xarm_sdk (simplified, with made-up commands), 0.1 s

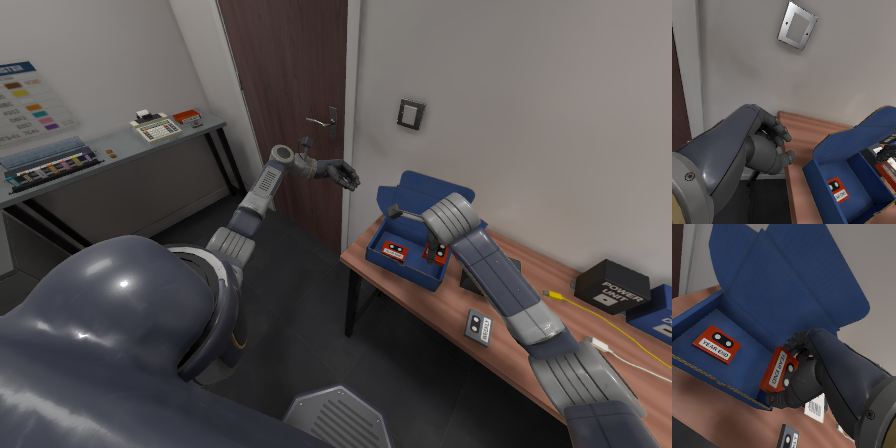R 535 2 127, 2 -14 -99, 100 2 2, 71, tips 15 4 125, 21 90 126, 4 91 125, -13 90 122, -28 89 109. L 630 294 151, 1 -86 -51, -100 0 -1, 14, tips 15 -32 124, 21 -61 126, 4 -61 125, -12 -62 122, -28 -64 109. Base. Camera 102 43 601, 58 35 -74, 52 -86 0
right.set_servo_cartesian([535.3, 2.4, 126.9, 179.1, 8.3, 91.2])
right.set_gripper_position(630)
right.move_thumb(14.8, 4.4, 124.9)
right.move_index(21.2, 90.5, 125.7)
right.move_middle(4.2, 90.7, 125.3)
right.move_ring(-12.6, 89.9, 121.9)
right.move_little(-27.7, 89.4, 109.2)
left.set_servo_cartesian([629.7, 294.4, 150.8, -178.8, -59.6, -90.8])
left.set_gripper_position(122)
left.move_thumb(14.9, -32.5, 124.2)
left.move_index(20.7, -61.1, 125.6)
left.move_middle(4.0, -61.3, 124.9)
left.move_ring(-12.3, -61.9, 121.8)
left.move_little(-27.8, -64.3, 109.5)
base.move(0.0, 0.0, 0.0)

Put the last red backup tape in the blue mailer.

right.set_servo_cartesian([547.3, 20.3, 112.4, 180.2, 8.1, 84.8])
right.set_gripper_position(500)
right.move_thumb(14.3, 22.4, 124.5)
right.move_index(21.0, 82.7, 126.0)
right.move_middle(4.7, 84.7, 124.3)
right.move_ring(-12.2, 85.9, 122.1)
right.move_little(-27.6, 89.4, 109.2)
left.set_servo_cartesian([629.4, 294.5, 150.8, -178.9, -59.6, -90.8])
left.move_thumb(15.2, -32.6, 124.3)
left.move_index(20.7, -61.3, 125.6)
left.move_middle(4.0, -61.4, 124.9)
left.move_ring(-12.3, -62.7, 121.7)
left.move_little(-27.8, -64.2, 109.5)
